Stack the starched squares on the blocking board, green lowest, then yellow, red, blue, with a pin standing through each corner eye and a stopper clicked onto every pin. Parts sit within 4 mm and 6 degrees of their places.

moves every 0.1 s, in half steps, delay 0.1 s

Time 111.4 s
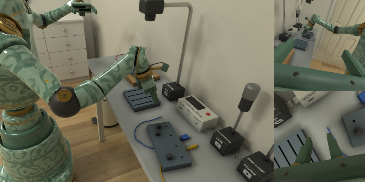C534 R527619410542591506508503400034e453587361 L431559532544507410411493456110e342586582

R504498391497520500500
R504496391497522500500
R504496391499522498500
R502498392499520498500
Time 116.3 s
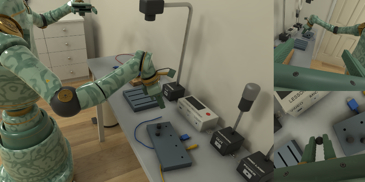C534 R533622410543590503506500400017e454587363 L431559532544507410411493456110e342586582

R490490607500482500500
R487488607500480500500
R487488607502480499500
R485486608502480499500
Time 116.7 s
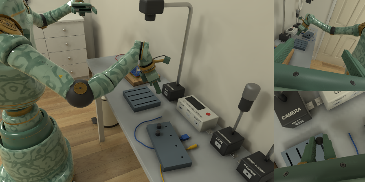C534 R531620434542590509521500402017e460589377 L431559532544507410411493456110e342586582

R485484608500480500500
R485484608500480500500
R484484606502478499500
R484482606502478499500e503492579
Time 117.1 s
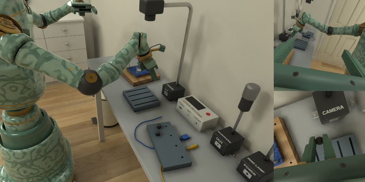C534 R528617458540590515535500406017e464588394 L431559532544507410411493456110e342586582

R483482605500480497500
R484486606502478496500
R487490601503478498500
R491494580502482499500
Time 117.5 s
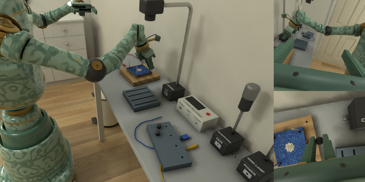C534 R524614481538590522551500414017e464584411 L431559532544507410411493456110e342586582

R493496556500488497500
R498498530502492499500
R499500508502498499500
hold
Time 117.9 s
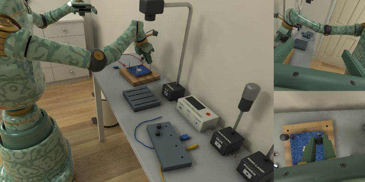C534 R523613495536589526559500419017e463581422 L431559533544507410410493456110e342586582

hold
hold
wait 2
R500498497
hold
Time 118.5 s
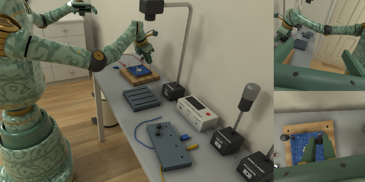C534 R523613495537589527559500419017e463581422 L431559532544507410411493456110e342586582

R499498498
hold
hold
R509502508
R518506516
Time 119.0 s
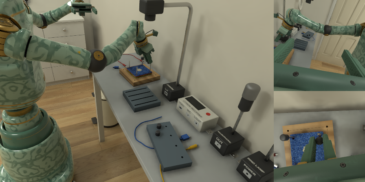C534 R523613495537589527559500419017e463581422 L431559532544507410411493456110e342586582

R513512513
R504518505
R500512500
hold
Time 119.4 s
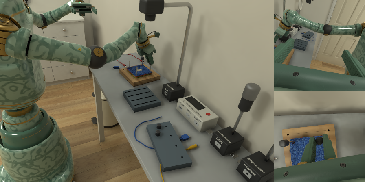C534 R526616497537589527559500419017e462579425 L431559533544507410411493456110e342586582

hold
hold
R499500498
R499504498
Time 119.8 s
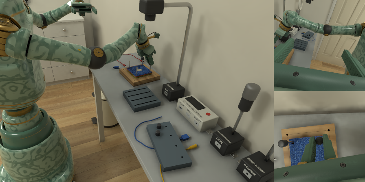C534 R526616497537589527559500419017e462580425 L431559532544507410411493456110e342586582

R499510498
R500514500
R499522498
R499524498
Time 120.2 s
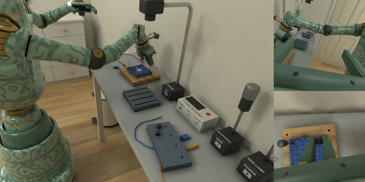C534 R526617497538588527559500419017e462580425 L431558532544507410410493456110e342586582

R500524497
hold
hold
R500512497
R500504497498500504517
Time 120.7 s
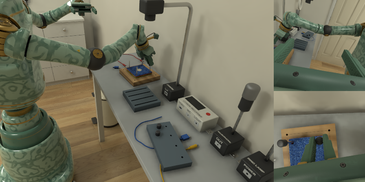C534 R526617497538588528559500419017e462581425 L431559532544507410410493456110e342586582

R502502499
hold
hold
R498494497
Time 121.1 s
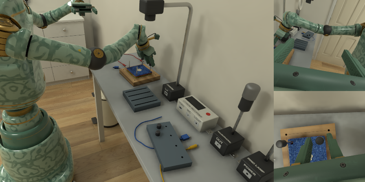C534 R526618497537589527559500419034e462580425 L431559532544507410411493456110e342586582

R491480492
R485464484
R488468471
R494484457500500503500
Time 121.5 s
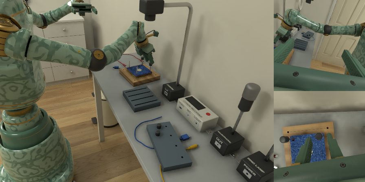C534 R524613495537589527559500419034e463580423 L431559532544507410410493456110e342586582

R501502433499500506500
R504516414
R505520402500498503500
R504522398500498503500
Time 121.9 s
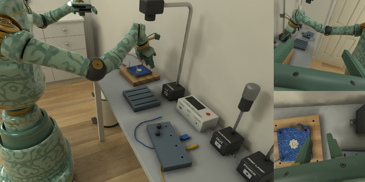C534 R524614479535590527559501419034e464584410 L431559532544507410410493456110e342586582

R504522398500500503500
R503520396500500503500
R503518396
R503516396
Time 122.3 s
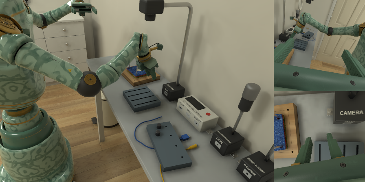C534 R525618457534590527560502420034e462589391 L431559532544507410411493456110e342586582

R502512395
R502510395500500503500
R500508396
R500506399498500501500
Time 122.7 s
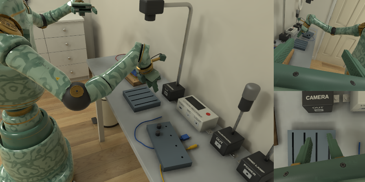C534 R525621434533590527560503420034e457590372 L431559532544507410411493456110e342586582

R501504398e468492436
R500502396
R499500397
R499500397499500498500
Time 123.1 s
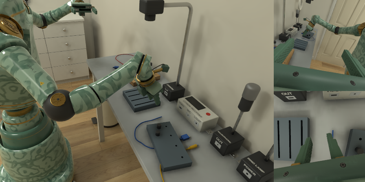C534 R525622411533591527560502420034e450587357 L431559532544507410411493456110e342586582

R500500399
R499500404499500498500
R499504424
R501506446499500498500
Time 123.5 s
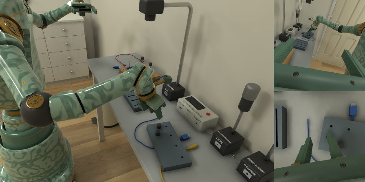C534 R525622390534590526560501420034e442581345 L431559532544507410411493456110e342586582

R501502472
hold
R500500500
hold
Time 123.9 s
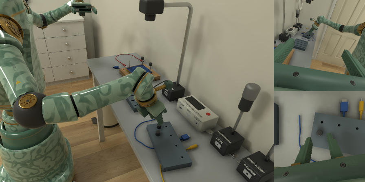C534 R526623385535590526560500420034e440579342 L431559532544507410411493456110e342586582

R500502500
R504514505
R509528508
R512534509
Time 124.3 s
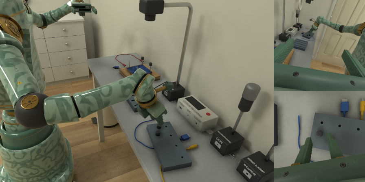C534 R526625385534590526560500420034e440580343 L431559532544507410411493456110e342586582

R512532509
R509528508
R509522508
R505512504
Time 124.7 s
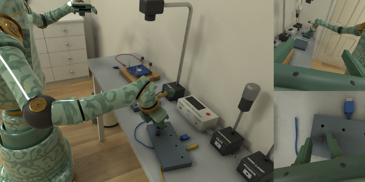C534 R529632387534590526560500420034e442585347 L431559532544507410411493456110e342586582

hold
hold
R500498500500500500466
R500500500
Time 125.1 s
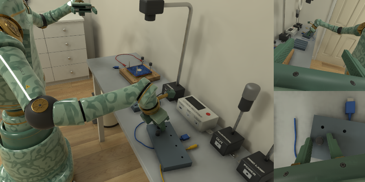C534 R529633388535590526560500420031e443586348 L431559532544507410411493456110e342586582

hold
hold
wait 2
R498478501
R498460507
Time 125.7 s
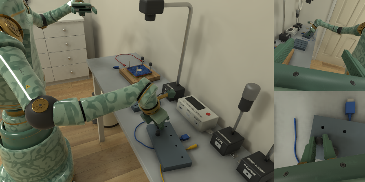C534 R530633388535590526560500420017e443586348 L431559532544507410411493456110e342586582

R491462525500498500500
R486474547500496500500
R480480572500496503500
R476484592500496503500
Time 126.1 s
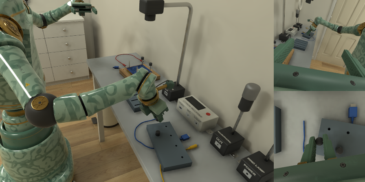C534 R528626393534590526561500421017e444584348 L431559532544507410410493456110e342586582

R473486602501496502500
R470488605501496502500
R468488606500494500500
R468488606e526522556
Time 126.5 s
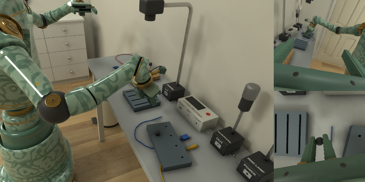C534 R522623415532591527563501422017e449587355 L431559532544507410410493456110e342586582

R467488607501496502500
R466488605501496502500
R464488604500496500500
R464488604500496500500
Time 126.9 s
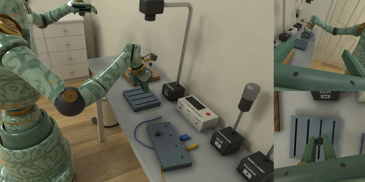C534 R515621438531591528566501425017e455591368 L431559532544507410410493456110e342586582

R463486605500496500500
R463486602502496499500
R462486601502496499500e514506580
R460484602500496500500e511502585
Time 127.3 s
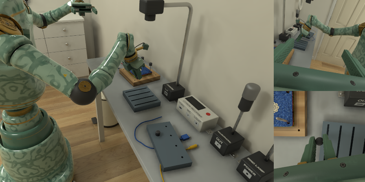C534 R507618461530591529568501426017e460591384 L431559532544507410410493456110e342586582

R460482602502496499500e509496587
R460484602502496499500e504492586
R461486599502496499500e499490587
R464486597502496496500
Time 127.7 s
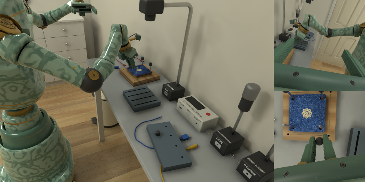C534 R498615484529591530570501429017e462591403 L431559532544507410411493456110e342586582

R473492579502494496500
R483498556
R492500529
hold
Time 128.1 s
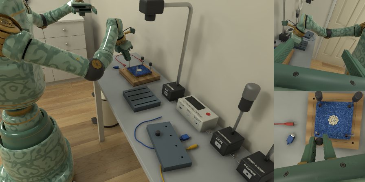C534 R492613502530590531572500431017e461589418 L431559533544507410410493456110e342586582

R499498498
hold
R500500500
R512504509
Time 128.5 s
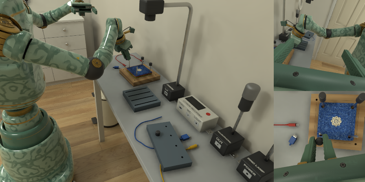C534 R492613503530590532572500431017e460588419 L431559532544507410411493456110e342586582

R519510515
R513516513
R504518505
R499510498
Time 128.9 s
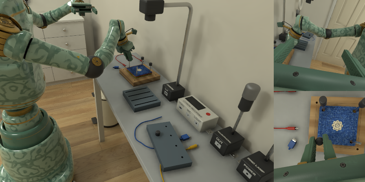C534 R495616506530590531572500431017e460588422 L431559533544507410411493456110e342586582

hold
R499500498
R500500500
R500500500
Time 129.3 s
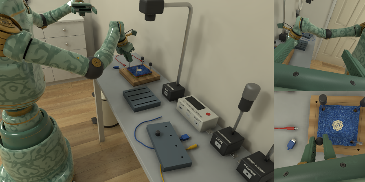C534 R495617505530590532572500431017e459589421 L431559532544507410411493456110e342586582

R500506500
R499514498
R499516498
R499522498
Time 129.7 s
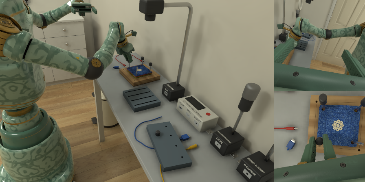C534 R495618506531590532572500431017e459589421 L431559532544507410410493456110e342586582

R502524499
hold
hold
hold
